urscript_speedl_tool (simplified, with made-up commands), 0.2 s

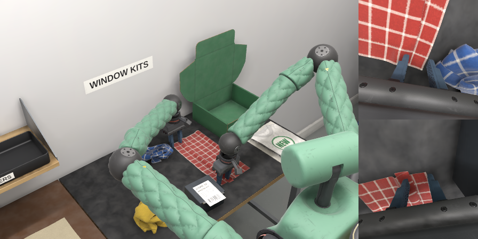R 168 1205 1209, -7 99 8, -77 0 -63, 38. L -33 1206 1455, 7 99 -10, -77 0 -64, 38. Base. Camera 1223, -1 59 81, 100 2 0

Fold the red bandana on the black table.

right: speedl(in_tool([0.001, -0.024, 0.001, 0.00, 0.00, 0.00]), a=5)
right: rq_move(167)
left: speedl(in_tool([0.001, -0.033, -0.002, 0.00, 0.00, 0.00]), a=5)
left: rq_move(166)
set_base([0.000, 0.000, 0.00])
